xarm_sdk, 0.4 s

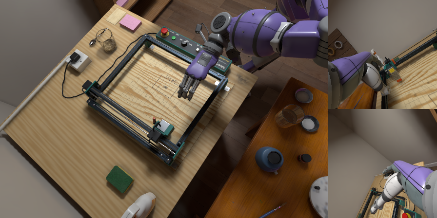R 532 -72 1105, 45 88 -14, 88 -47 -12, 96, tips 15 -12 123, 21 106 124, 4 106 125, -13 107 122. L 502 386 986, 32 33 -89, -61 -65 -46, 65, tips 15 -11 125, 21 -96 125, 5 -86 125, -12 -87 122. Camera 561 673 1609, 6 -34 -94, -98 15 -12
right.set_servo_cartesian([532.3, -72.5, 1105.3, -139.1, -79.4, 21.5])
right.set_gripper_position(850)
right.move_thumb(14.9, -12.0, 123.1)
right.move_index(21.1, 105.6, 124.2)
right.move_middle(3.9, 106.3, 125.3)
right.move_ring(-12.6, 106.7, 121.6)
left.set_servo_cartesian([502.1, 386.1, 985.7, -152.4, -0.4, -43.3])
left.set_gripper_position(574)
left.move_thumb(15.4, -11.3, 125.1)
left.move_index(21.3, -96.0, 124.7)
left.move_middle(4.9, -86.1, 124.9)
left.move_ring(-12.0, -87.1, 121.8)

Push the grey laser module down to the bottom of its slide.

right.set_servo_cartesian([532.5, -72.6, 1105.1, -139.2, -79.4, 21.6])
left.set_servo_cartesian([483.3, 365.1, 1026.5, -152.6, -0.2, -43.2])
left.set_gripper_position(850)
left.move_thumb(15.4, 11.7, 123.1)
left.move_index(20.9, -105.4, 124.3)
left.move_middle(3.9, -106.1, 124.9)
left.move_ring(-12.2, -106.4, 121.4)
